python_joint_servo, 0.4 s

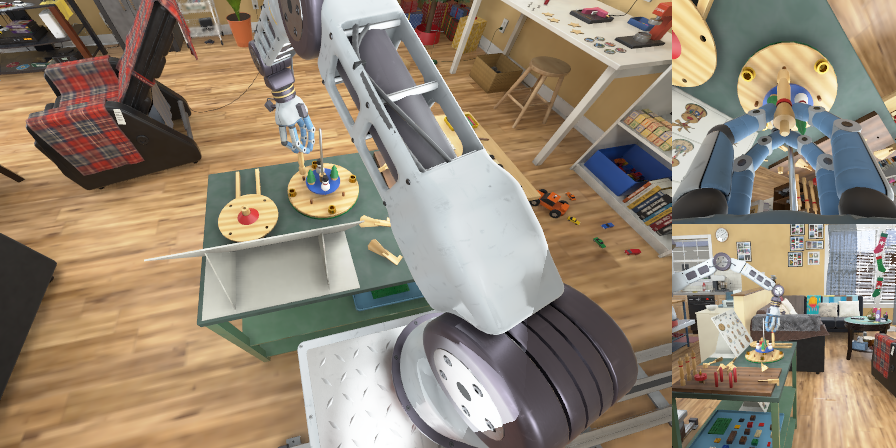R joints -14 60 65 -8 68 63, 882 128 174, -18 -18 -97, 71 -71 0, 13, tips 18 -14 146, 18 15 145, -18 6 146, -18 -5 146. Torso joints 504. Base. Camera 230 174 703, 55 -13 -82, -22 -98 0
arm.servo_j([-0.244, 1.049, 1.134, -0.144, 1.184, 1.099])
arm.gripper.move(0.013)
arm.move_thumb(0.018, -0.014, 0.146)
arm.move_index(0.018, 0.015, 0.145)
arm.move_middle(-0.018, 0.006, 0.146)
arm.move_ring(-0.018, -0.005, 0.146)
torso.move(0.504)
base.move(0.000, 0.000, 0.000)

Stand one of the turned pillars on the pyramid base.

arm.servo_j([-0.243, 1.083, 1.124, -0.146, 1.161, 1.102])
arm.gripper.move(0.000)
arm.move_thumb(0.018, -0.005, 0.142)
arm.move_index(0.018, 0.002, 0.140)
arm.move_middle(-0.018, -0.011, 0.138)
arm.move_ring(-0.018, 0.013, 0.138)
